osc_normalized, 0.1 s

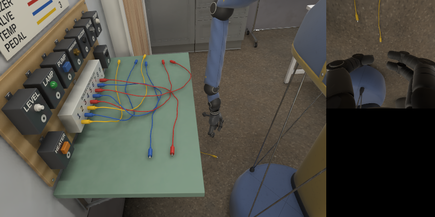R 323 -444 277, -8 6 -99, -54 -84 -1, 31, tips 0 -28 159, 15 25 160, -15 26 160. Base. Camera 534 523 1410, 10 -73 -67, -99 -4 -9

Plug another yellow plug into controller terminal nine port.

[0.000, 0.008, -0.058, 0.003, -0.001, 0.053, 0.60, 0.000, 0.000, 0.000, 0.000, 0.000, 0.000, 0.000, 0.000, 0.000, 0.000, 0.000, 0.000]
